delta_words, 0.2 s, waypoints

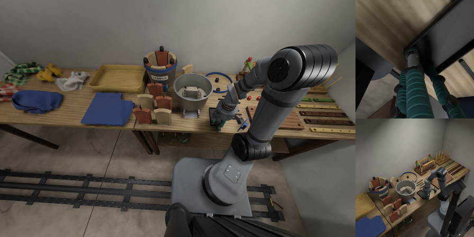R 250 657 367, 0 100 0, 6 0 100, 46. Base. Camera 675, 0 84 54, 100 0 0

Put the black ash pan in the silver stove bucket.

R down 2 away 1 tipaway 1 close 40 B500500500
